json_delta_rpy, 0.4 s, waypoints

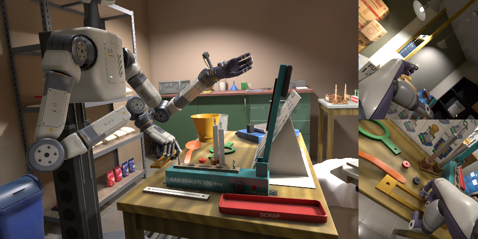R 351 -134 28, -1 0 -100, 99 -15 -1, 19, tips 17 23 106, 18 69 107, 6 45 63, -10 43 56, -22 41 51. L 607 51 380, 11 -99 12, -97 -14 -22, 96, tips 15 12 123, 21 -106 124, 4 -106 125, -13 -107 122, -28 -104 102. Base. Camera 572 -985 317, -19 97 -16, 98 18 -6

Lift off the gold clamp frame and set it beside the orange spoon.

{"right": {"position": {"x": -1.8, "y": 4.1, "z": -32.7}, "rotation": {"roll": -0.1, "pitch": -0.4, "yaw": -2.3}, "grip": 0.04, "thumb": {"thumb_x": 0.6, "thumb_y": 10.2, "thumb_z": -3.5}, "index": {"index_x": 1.6, "index_y": -10.9, "index_z": -4.0}, "middle": {"middle_x": 0.0, "middle_y": 0.1, "middle_z": 0.0}, "ring": {"ring_x": -0.2, "ring_y": -0.5, "ring_z": 0.5}, "little": {"little_x": 0.7, "little_y": -0.8, "little_z": 0.6}}, "left": {"position": {"x": 0.0, "y": -0.3, "z": 0.0}}, "base": {"forward": 0.0, "left": -0.1, "turn_left": 0.0}}
